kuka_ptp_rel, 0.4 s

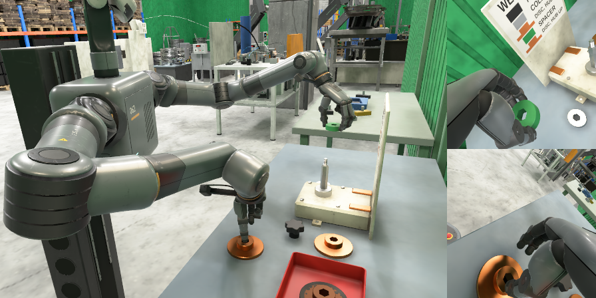R joints 43 87 -56 138 99 -45 -33, 403 -136 47, 1 1 -100, 7 100 1, 55, tips 16 11 123, 27 83 125, 6 82 125, -13 40 66. L joints 57 52 -30 84 77 -77 -8, 692 228 202, -1 0 -100, -76 65 1, 42, tips 17 -16 123, 26 -75 125, 6 -75 124, -14 -43 56. Torso joints 582. Base. Camera 416 -821 501, -8 94 -34, 100 7 -4

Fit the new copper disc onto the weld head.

R: PTP_REL {A1 0.01, A2 1.32, A3 1.67, A4 -0.06, A5 3.53, A6 -1.09, A7 -2.79}
R: GRIP(55.7)
L: PTP_REL {A1 0.08, A2 0.00, A3 0.00, A4 -0.01, A5 0.01, A6 -0.06, A7 0.03}
L: GRIP(27.6)
